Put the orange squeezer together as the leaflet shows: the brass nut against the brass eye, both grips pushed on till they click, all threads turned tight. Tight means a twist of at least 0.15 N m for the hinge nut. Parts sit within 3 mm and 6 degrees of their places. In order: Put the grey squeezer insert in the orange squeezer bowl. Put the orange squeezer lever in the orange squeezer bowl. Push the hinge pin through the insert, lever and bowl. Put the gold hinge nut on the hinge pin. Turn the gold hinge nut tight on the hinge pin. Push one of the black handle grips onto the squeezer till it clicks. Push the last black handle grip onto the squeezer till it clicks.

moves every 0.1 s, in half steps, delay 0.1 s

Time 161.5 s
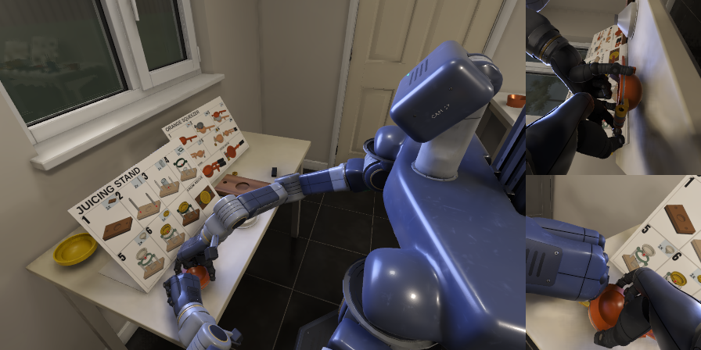C535 R448661358499599487400500506052t516501625i515591626m506545563r490543556l478542551e519636424 L436659344426561528492534406005t517466625i515439625m506455562r490457555l478458551e493599240

L510498502500512500500
L509498501501508508500t501481493i503518493
L510498502501500513500t502478492i504521492e504510498
L509496501499492509500t501484495i503516495e466434516
Re497492503 L506496500500488500500t501482494i503518493e458420524
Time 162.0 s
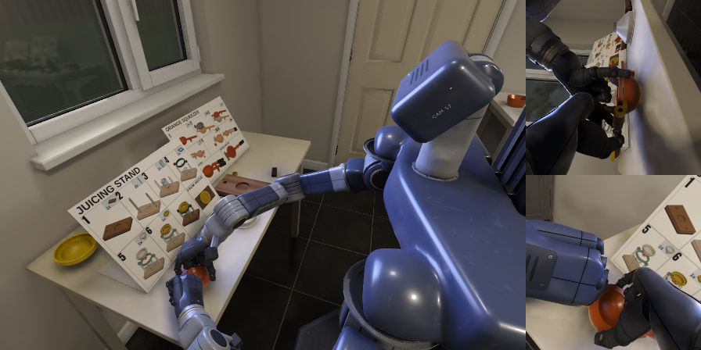C535 R448661358499599487400500506053t515500625i515591626m506545563r490543556l478542551e519636424 L438659345425558532487534407004t517466625i516439625m506455562r490457555l478458551e499610236

L506498500500490494500t501478492i502521491
L506498500499500492500t501484495i502516494
L508500499500506494500i503514495
L512498497500504500500
L516498498500502504500i502515495
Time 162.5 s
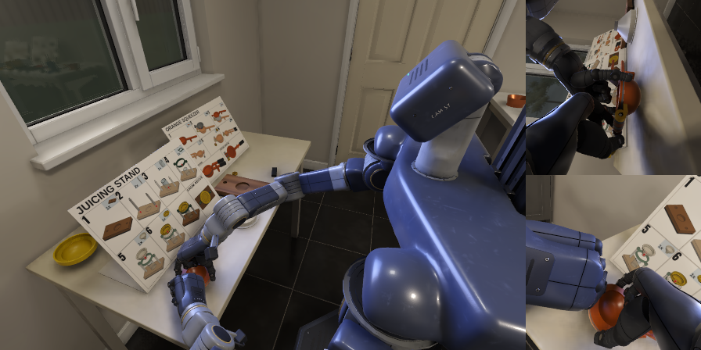C535 R448661358499599487400500506052t516500625i515591626m506545563r490543556l478542551e518635425 L439659344427562530491534407005t516467625i516439625m506455563r490457555l478458551e495600239

L517498499
L515498500
hold
hold
hold
